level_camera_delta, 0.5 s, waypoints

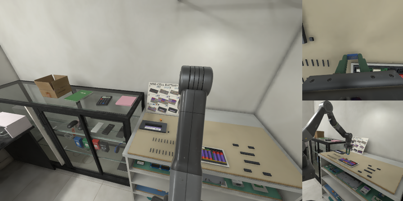R 264 627 623, 0 100 1, 100 0 -10, 29. Base. Camera 1552, 0 50 87, 100 0 0

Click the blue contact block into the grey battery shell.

R608501418500511500489 B500500500
